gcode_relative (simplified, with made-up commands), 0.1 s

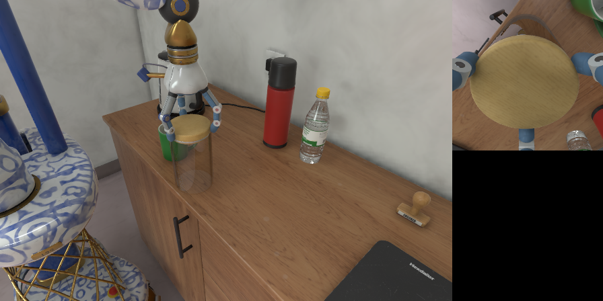R 280 396 977, 0 0 -100, -20 98 0, 93, tips 0 -57 147, 47 25 146, -47 26 146. Camera 765 104 1305, -63 52 -58, 64 77 -1

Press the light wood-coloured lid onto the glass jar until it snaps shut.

G91 G1 X0.1 Y0.1 Z2.7 A0.0 B0.0 C0.0 S78.2
M100 (thumb) 0.0 -1.0 0.5
M100 (index) 1.5 1.0 0.5
M100 (middle) -1.5 1.0 0.5
